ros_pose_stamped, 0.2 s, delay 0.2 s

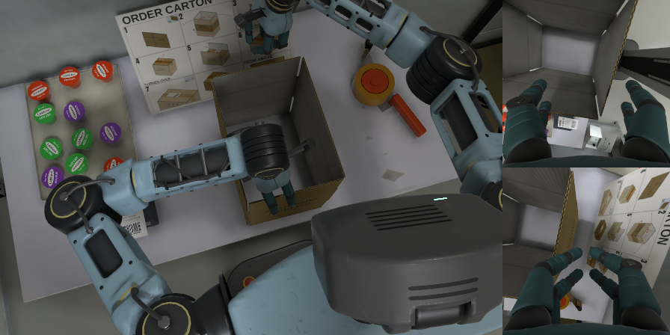R 585 -61 335, 2 25 -97, 98 19 7, 9, tips 19 -13 131, 19 13 131, -19 12 131, -19 -13 131. L 296 24 346, 4 -8 -100, -99 -11 -3, 110, tips 19 63 131, 19 -63 131, -19 -63 131, -19 63 131. Base. Camera 96 128 1250, 24 -8 -97, -33 -94 0
right_pose: {position: {x: 0.5854, y: -0.0611, z: 0.3348}, orientation: {x: -0.627, y: -0.769, z: -0.104, w: 0.072}}
right_gripper: {position: 0.0090}
right_thumb: {thumb_x: 0.0185, thumb_y: -0.0127, thumb_z: 0.1309}
right_index: {index_x: 0.0186, index_y: 0.0126, index_z: 0.1308}
right_middle: {middle_x: -0.0186, middle_y: 0.0124, middle_z: 0.1308}
right_ring: {ring_x: -0.0186, ring_y: -0.0126, ring_z: 0.1311}
left_pose: {position: {x: 0.2957, y: 0.0243, z: 0.3465}, orientation: {x: 0.742, y: -0.669, z: 0.041, w: 0.015}}
left_gripper: {position: 0.1101}
left_thumb: {thumb_x: 0.0186, thumb_y: 0.0631, thumb_z: 0.1311}
left_index: {index_x: 0.0186, index_y: -0.0632, index_z: 0.1312}
left_middle: {middle_x: -0.0186, middle_y: -0.0629, middle_z: 0.1313}
left_ring: {ring_x: -0.0186, ring_y: 0.0632, ring_z: 0.1312}
base: {forward: 0.0000, left: 0.0000, turn_left: 0.000}

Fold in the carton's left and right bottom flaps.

right_pose: {position: {x: 0.5846, y: -0.0594, z: 0.3265}, orientation: {x: -0.624, y: -0.771, z: -0.104, w: 0.073}}
right_gripper: {position: 0.0092}
right_thumb: {thumb_x: 0.0185, thumb_y: -0.0128, thumb_z: 0.1310}
right_index: {index_x: 0.0186, index_y: 0.0129, index_z: 0.1309}
right_middle: {middle_x: -0.0186, middle_y: 0.0127, middle_z: 0.1309}
right_ring: {ring_x: -0.0186, ring_y: -0.0129, ring_z: 0.1312}
left_pose: {position: {x: 0.2955, y: 0.0226, z: 0.3394}, orientation: {x: 0.746, y: -0.664, z: 0.046, w: 0.017}}
left_gripper: {position: 0.1094}
left_thumb: {thumb_x: 0.0186, thumb_y: 0.0625, thumb_z: 0.1314}
left_middle: {middle_x: -0.0186, middle_y: -0.0629, middle_z: 0.1317}
left_ring: {ring_x: -0.0186, ring_y: 0.0631, ring_z: 0.1313}
base: {forward: 0.0000, left: -0.0001, turn_left: 0.000}
